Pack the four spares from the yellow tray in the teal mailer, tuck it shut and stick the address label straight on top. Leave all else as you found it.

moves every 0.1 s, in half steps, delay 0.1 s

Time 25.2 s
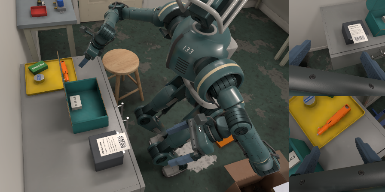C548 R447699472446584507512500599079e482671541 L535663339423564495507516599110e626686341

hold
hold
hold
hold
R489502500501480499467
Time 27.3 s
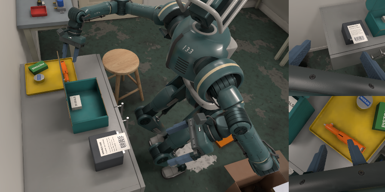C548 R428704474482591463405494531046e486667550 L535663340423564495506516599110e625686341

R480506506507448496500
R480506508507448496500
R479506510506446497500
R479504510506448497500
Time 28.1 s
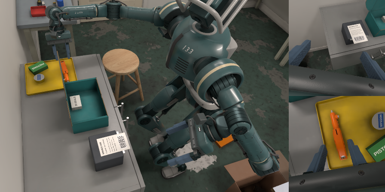C548 R420706477513594468407500463046e478664532 L535663340423564495506516599110e625686341

hold
R500528497501500501500
R500552494
R500562492
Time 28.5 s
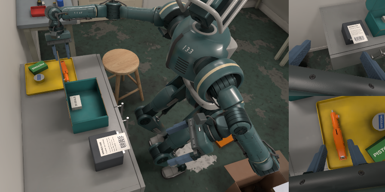C548 R420707477513594468407500462046e478665532 L535663340423564495506516599110e625686341

R501554493
R501546493
R500538497500502500487
R500530500
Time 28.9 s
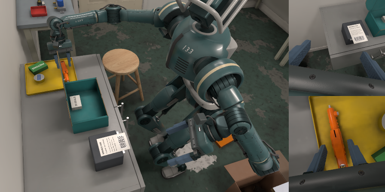C548 R421719476513594469408500462046e478670531 L535663340423564495506516599110e625686341

R500524500
R500512500
hold
R500500500
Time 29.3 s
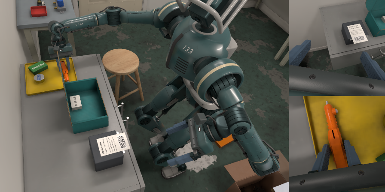C548 R421724475513594468407500463033e479672531 L535663340423564495506516599110e625686341

R500500500500500500490
hold
hold
hold
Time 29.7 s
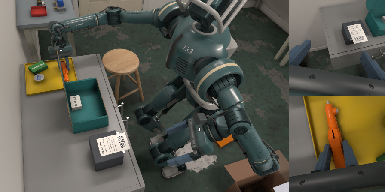C548 R421724476513594468407500463026e479672531 L535663340423564495506516599110e625686341

R500486500
R500462500
R500442500
R500438500
R501454499
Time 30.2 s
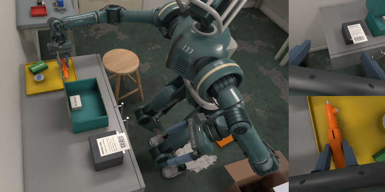C548 R421717476513594468407500463025e478669531 L535663340423564495506516599110e625686341

R501476499
hold
hold
hold
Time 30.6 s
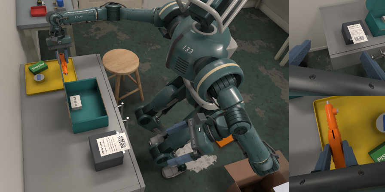C548 R421711476513594469407500463025e478667532 L535663340423564495506516599110e625686341

R516468490
R535438479
R561438465
R581462454500502500500
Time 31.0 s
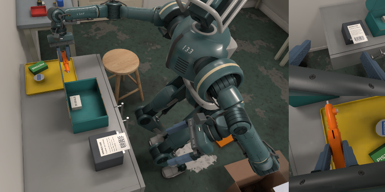C548 R426703473512594468407500463025e478665533 L535663340423564495506516599110e625686341

R588478444
R588482435499504499500
R580490427
R570498417500504497500
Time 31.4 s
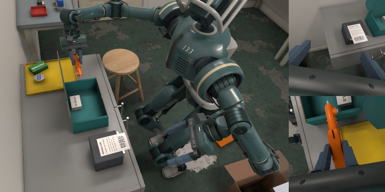C548 R444698461512594468406500465025e480665538 L535663340423564495506516599110e625686341

R559504408e485498453
R551508404500502500500e483500441
R544510400e485504431
R540516401500502500500
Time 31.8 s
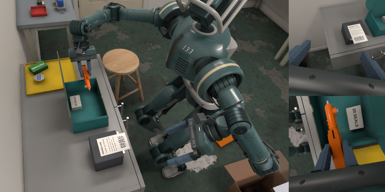C548 R456699442511594468406500467025e477666529 L535663340423564495506516599110e625686341

R534524407
R529536424500502500500
R517554455
R506570483
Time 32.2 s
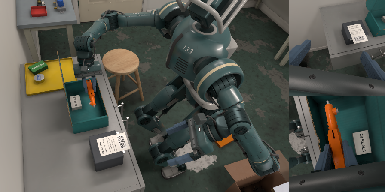C548 R463705424511594468405500468025e475668514 L535663340423564495506516599110e625686341

R499576499
R499572501
R499556501
R499538501500502500509
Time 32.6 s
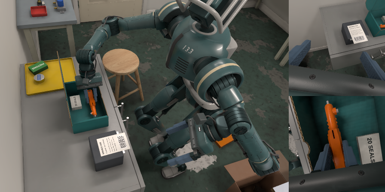C548 R463720423511594468405500468025e477675513 L535663340423564495506516599110e625686341

R501520501
hold
R500500500
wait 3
R503458500
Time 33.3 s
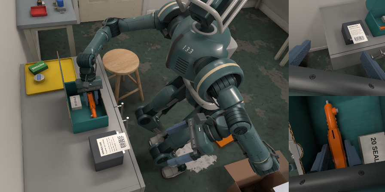C548 R463724423511594468405500468034e477677513 L535663340423564495506516599110e625686341

R504416504
R500394514499504501500
R490404527497512500527
R469434554494524500500
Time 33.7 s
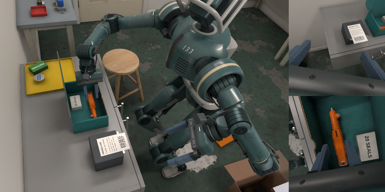C548 R463711424510594467405500469034e476671514 L535663340423564495506516599110e625686341

R450464577493536501500
R437484590490542501500
R433488589490542501500
R426492584490542501500
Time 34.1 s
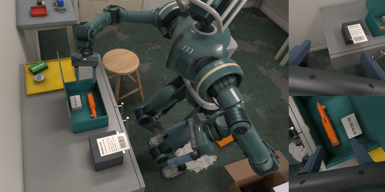C548 R454701438501592461400498492061e477668529 L535663340423564495506516599110e625686341

R420496582491542503500
R413500574491538503500
R406504567493536501500
R402508560493536501500
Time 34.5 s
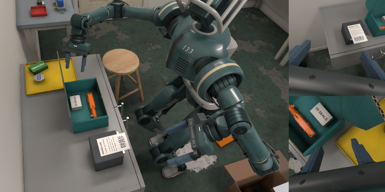C548 R438699455488589457402497521061e482668542 L535663340423564495506516599110e625686341

R401510556493534501500
R399512552493532501500
R398514547494530503500
R395514545494530503500
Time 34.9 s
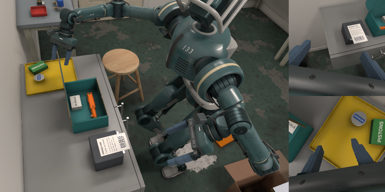C548 R417702467477587456410499544061e482668543 L535663340423564495506516599110e625686341

R395512545494530503500
R404512542494528503500
R415512536494526503500
R448506521497516503500
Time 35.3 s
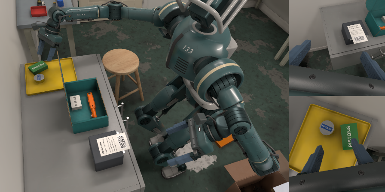C548 R396704476467585459422500562061e479668535 L535663340423564495506516599110e625686341

R482502507
hold
hold
R499500499
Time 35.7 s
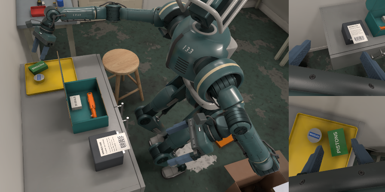C548 R389705479463584460426500568061e478667531 L535663340423564495506516599110e625686341

hold
R497512494
R493536490500502500500
R492556489
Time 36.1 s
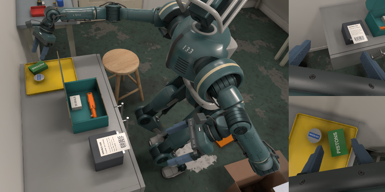C548 R389706479463584460426500568061e478667531 L535663340423564495506516599110e625686341

R492560489500502500500
R493552490
R496544493
R497534497500500500497
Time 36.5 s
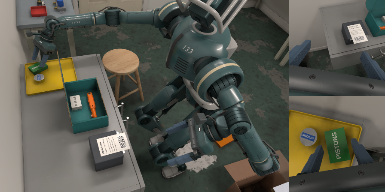C548 R387717477463584460427500568061e477671526 L535663340423564495506516599110e625686341

R499526499
R499516499500500500497
R500508500
hold
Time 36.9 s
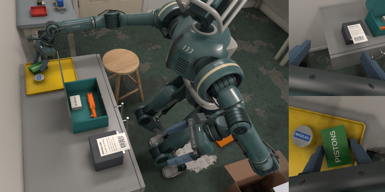C548 R387723476463584460427500568058e477673524 L535663340423564495506516599110e625686341

R500500500500500500497
R500500500
R500500500500500500497
hold
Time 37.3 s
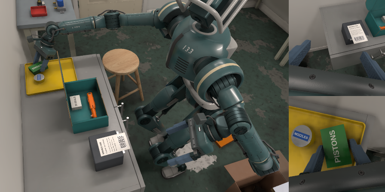C548 R387723476463584460427500568055e478674524 L535663340423564495506516599110e625686341

R500500500500500500497
hold
R500500500500500500497
hold
R500496500500500500497
R500474500
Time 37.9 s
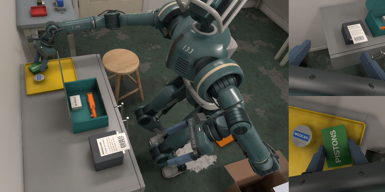C548 R387723476463584461427500568049e478674524 L535663340423564495506516599110e625686341

R500450500500500500497
R500438500
R501446499
R500466500
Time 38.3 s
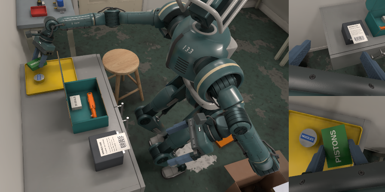C548 R387715476463584461427500568049e477670526 L535663340423564495506516599110e625686341

R500486500
hold
hold
R521470499499504501500
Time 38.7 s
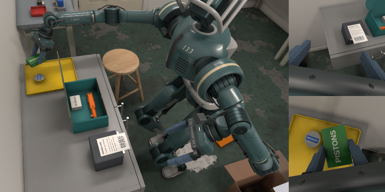C548 R387711476463584461427500568049e477668526 L535663340423564495506516599110e625686341

R545446497500508500500
R574454498500510500500
R595482493500514500500
R608500492499516499500
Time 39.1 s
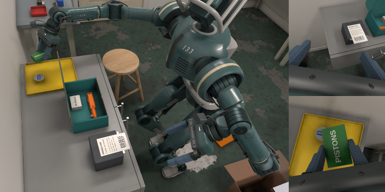C548 R398703475460584463431500573049e480667536 L535663340423564495506516599110e625686341

R610500489499516499500
R608500481501516499500
R605500467501518499500
R595500445499520499500
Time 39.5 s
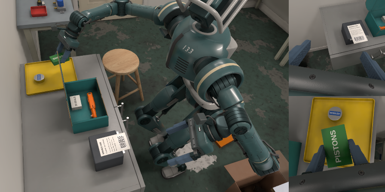C548 R420703473456584468441499580049e487669551 L535663340423564495506516599110e625686341

R584500431499520499500
R567500414500518497500
R553498403501518499500
R539498394500516500500
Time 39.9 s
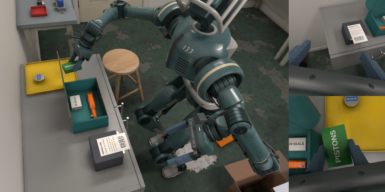C548 R436702458452584474452500588049e484670545 L535663340423564495506516599110e625686341

R529498393500516500500e465502391
R525498391500516500500e472496387
R523500393500514500500
R520518412500512500500
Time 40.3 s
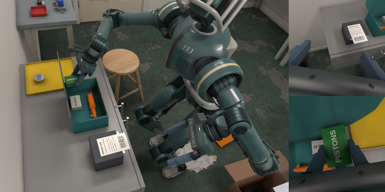C548 R443702435449584480463500593049e477671523 L535663340423564495506516599110e625686341

R514540438500508500500
R507560468500504500500
R501568487
R500562500
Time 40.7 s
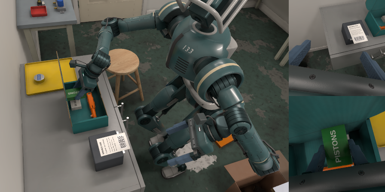C548 R445711424448584483468499595049e476674508 L535663340423564495506516599110e625686341

R499544501500500500510
R499522501
R500508500
hold
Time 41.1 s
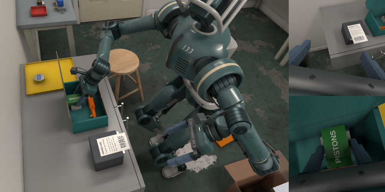C548 R445719424448584483468500595059e478679508 L535663340423564495506516599110e625686341

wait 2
R504458501
R506420506
R496412530
R478438558499500499510
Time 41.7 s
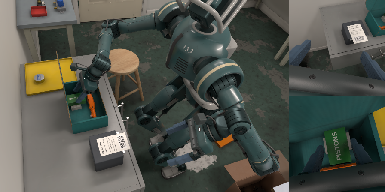C548 R446711425448584483468500595059e477675508 L535663340423564495506516599110e625686341

R461466583
R456490594
R453502597
R451504599
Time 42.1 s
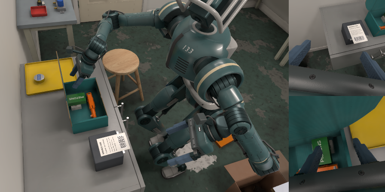C548 R439702440449584482468500595069e477671523 L535663340423564495506516599110e625686341

R450504600
R450502597
R441504594
R434504584
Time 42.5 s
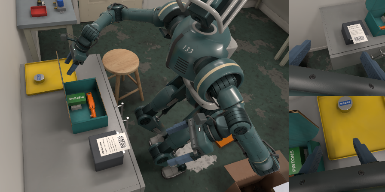C548 R429703460449584482468500595069e482671540 L535663340423564495506516599110e625686341

R420504562
R409504533
R411506484e473494445
R421506443e464492415
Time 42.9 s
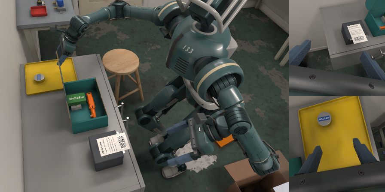C548 R413704473449584482468500595069e483670544 L535663340423564495506516599110e625686341

R431504422
R442504428
R466500455
hold
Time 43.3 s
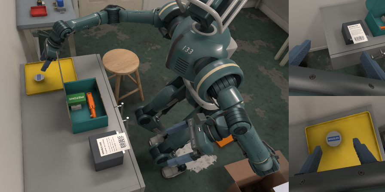C548 R398705461449584483468500595069e477668526 L535663340423564495506516599110e625686341

R499498496
hold
R500506497
R494526497
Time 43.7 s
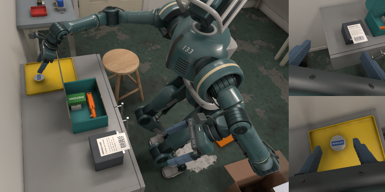C548 R396705459449584483468500595069e476668523 L535663340423564495506516599110e625686341

R489548494
R487556496
R490552496
R492546497
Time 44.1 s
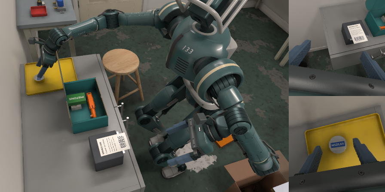C548 R395713458449584483468500595069e476671520 L535663340423564495506516599110e625686341

R494538497499500501487
R497530500
R499522501
R500512500
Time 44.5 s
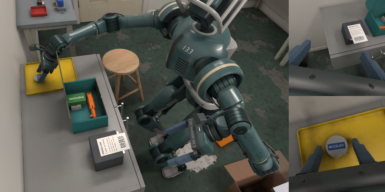C548 R393721458449584482468500595064e477674519 L535663340423564495506516599110e625686341

hold
hold
R500500500500500500490
hold
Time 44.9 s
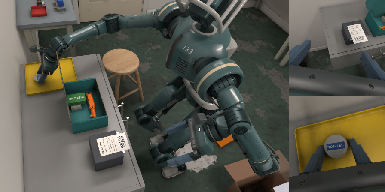C548 R393723458448584482468500595056e477675518 L535663340423564495506516599110e625686341

hold
hold
R500496500
R500476500
R500452500
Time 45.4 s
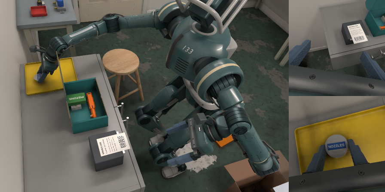C548 R393722458449584482468500595048e477675518 L535663340423564495506516599110e625686341

R500438500
R500442500
R500466500
R501488499
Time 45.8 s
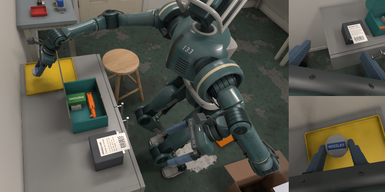C548 R393711458448584482468500595048e476670519 L535663340423564495506516599110e625686341

hold
R500500500
R501494501
R517470509
R538448519
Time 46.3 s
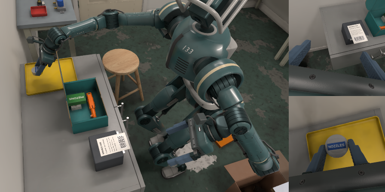C548 R394710458449584482468500595048e476670520 L535663340423564495506516599110e625686341

R565454534
R586480544
R597498547501500499500
R602500540
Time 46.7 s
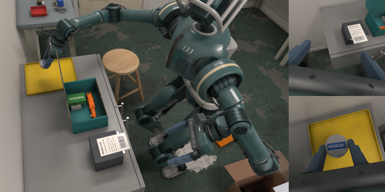C548 R406702464448584482468500595048e479668533 L535663340423564495506516599110e625686341

R603498510
R601500477
R585500441
R568502418
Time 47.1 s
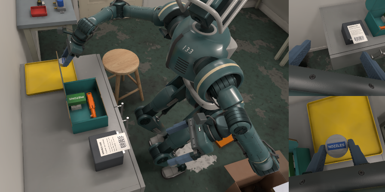C548 R427701467448584482468500595048e483669545 L535663340423564495506516599110e625686341

R553500403
R543498398
R535498396
R530500391e481494401
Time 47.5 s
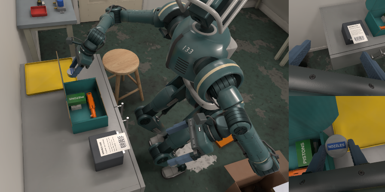C548 R438701448448584483468500595048e478671530 L535663340423564495506516599110e625686341

R526500393
R526498393
R527500391500498500500
R527500394
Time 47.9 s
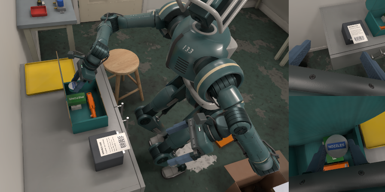C548 R444701426449584483468500595048e475670509 L535663340423564495506516599110e625686341

R525508403
R520522415
R512546449
R504568482
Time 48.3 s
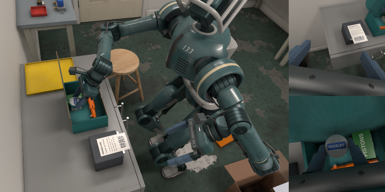C548 R449703406449584483467500595048e478670489 L535663340423564495506516599110e625686341

R499578501
R500572503
R500556500
R500538500500500500510
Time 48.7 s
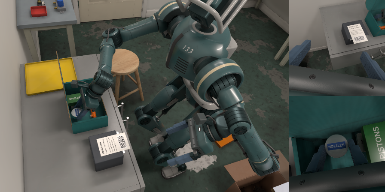C548 R450718403449584482467500595048e480676488 L535663340423564495506516599110e625686341

R500520500
hold
hold
hold
